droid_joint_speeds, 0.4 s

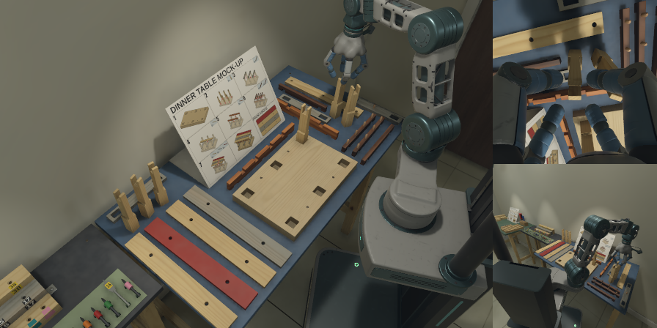R joints 95 -46 15 94 1 71 -148, 296 -459 1018, 0 0 -100, -14 99 0, 46, tips 0 -32 157, 32 0 158, 0 32 158, -33 0 158. Torso joints 583. Base. Camera 342 727 1881, 16 -63 -76, -97 -24 0

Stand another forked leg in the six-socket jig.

[0.14, -0.18, 0.18, 0.13, -0.01, -0.31, 0.04, 0.71, 0.000, 0.000, 0.000, 0.000, 0.000, 0.000, 0.000, 0.000, 0.000, 0.000, 0.000, 0.000, 0.001, 0.000, 0.000, 0.000]
